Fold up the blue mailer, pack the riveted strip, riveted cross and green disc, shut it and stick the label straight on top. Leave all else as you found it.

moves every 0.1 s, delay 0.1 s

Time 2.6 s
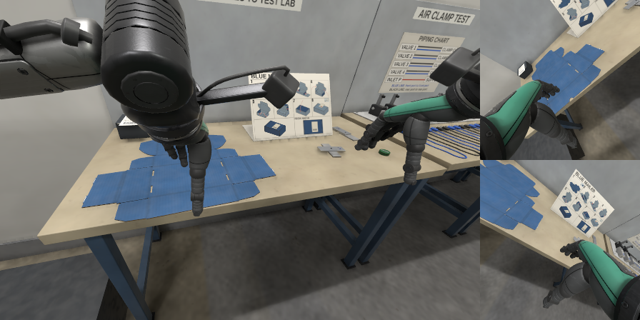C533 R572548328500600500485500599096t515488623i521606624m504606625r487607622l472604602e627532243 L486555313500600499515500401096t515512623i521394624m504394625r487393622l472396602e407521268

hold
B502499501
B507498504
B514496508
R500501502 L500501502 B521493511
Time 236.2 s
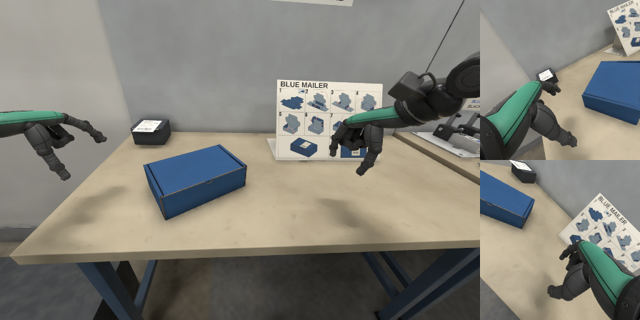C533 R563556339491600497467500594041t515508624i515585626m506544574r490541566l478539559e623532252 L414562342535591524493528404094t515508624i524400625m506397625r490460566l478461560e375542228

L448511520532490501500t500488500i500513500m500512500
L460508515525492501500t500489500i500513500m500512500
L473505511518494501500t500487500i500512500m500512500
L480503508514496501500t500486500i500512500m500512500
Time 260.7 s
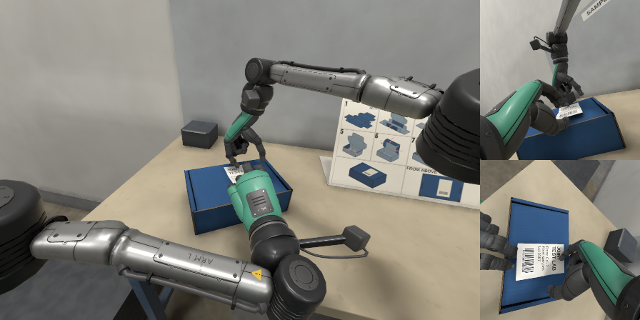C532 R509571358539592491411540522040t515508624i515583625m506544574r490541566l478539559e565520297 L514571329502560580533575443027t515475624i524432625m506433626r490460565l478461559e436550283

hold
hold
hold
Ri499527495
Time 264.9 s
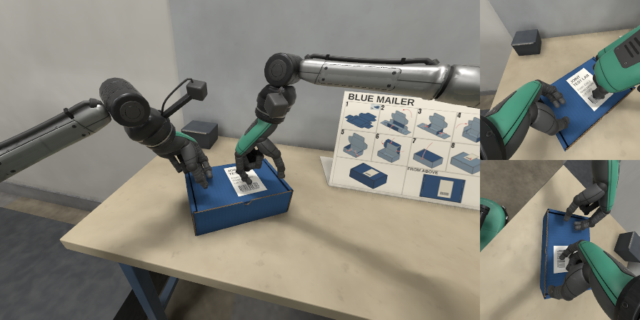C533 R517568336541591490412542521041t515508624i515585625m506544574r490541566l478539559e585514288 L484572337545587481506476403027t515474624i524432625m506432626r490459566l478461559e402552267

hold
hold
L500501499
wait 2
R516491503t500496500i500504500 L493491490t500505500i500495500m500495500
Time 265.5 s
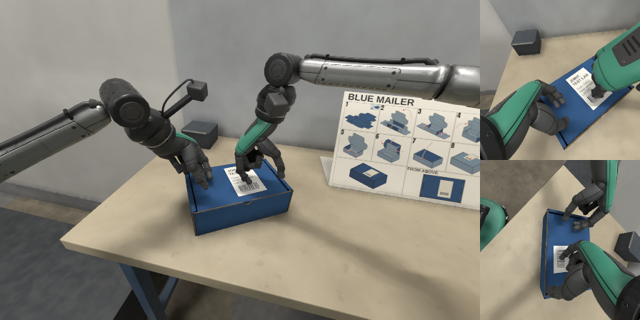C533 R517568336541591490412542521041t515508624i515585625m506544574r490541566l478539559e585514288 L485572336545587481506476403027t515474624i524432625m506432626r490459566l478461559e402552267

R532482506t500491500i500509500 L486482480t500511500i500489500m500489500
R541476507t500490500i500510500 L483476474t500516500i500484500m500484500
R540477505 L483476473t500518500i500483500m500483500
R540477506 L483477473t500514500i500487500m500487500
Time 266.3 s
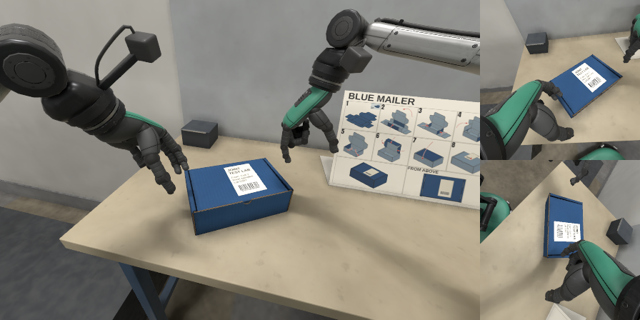C533 R543552340541591490412542521057t515498624i515596625m506544574r490541566l478539559e597513280 L473557319545587481506476403072t515497624i524410625m506410626r490459566l478461559e391547257

L496495493
hold
hold
hold
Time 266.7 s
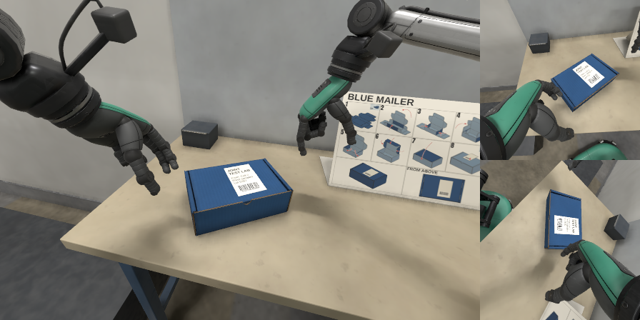C533 R550549341541591490412542521057t515498624i515596625m506544574r490541566l478539559e599513279 L470554315545587481506476403073t515497624i524410625m506410626r490459566l478461559e388546255

L500499499
R500499499
L500498499
R499499500
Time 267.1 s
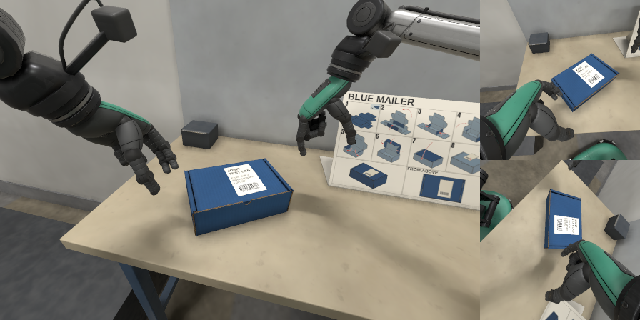C533 R549549341541591490412542521057t515498624i515596625m506544574r490541566l478539559e598513279 L470553315545587481506476403073t515497624i524410625m506410626r490459566l478461559e388546255

hold
hold
hold
hold
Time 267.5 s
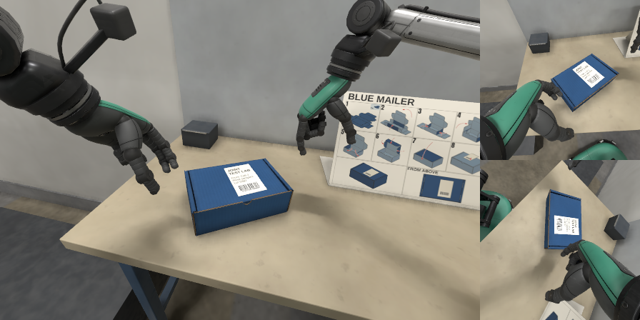C533 R549548341541591490412542521057t515498624i515596625m506544574r490541566l478539559e598513279 L471553315545587481506476403073t515497624i524410625m506410626r490459566l478461559e388545255

hold
hold
hold
hold
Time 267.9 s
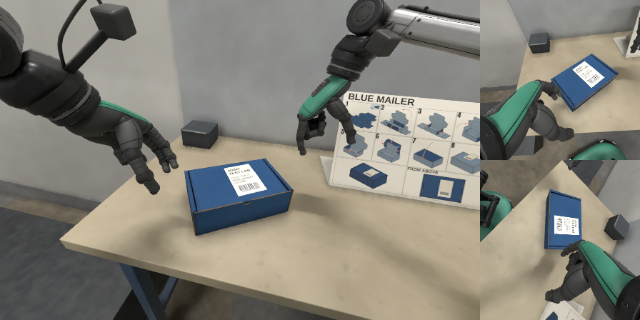C533 R549548341541591490412542521057t515498624i515596625m506544574r490541566l478539559e598513279 L471553315545587481506476403073t515497624i524410625m506410626r490459566l478461559e388545255

hold
hold
hold
hold
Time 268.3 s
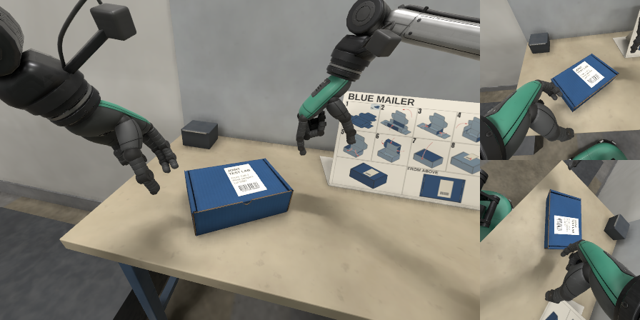C533 R549549341541591490412542521057t515498624i515596625m506544574r490541566l478539559e598513279 L471553315545587481506476403073t515497624i524410625m506410626r490459566l478461559e388545255

done
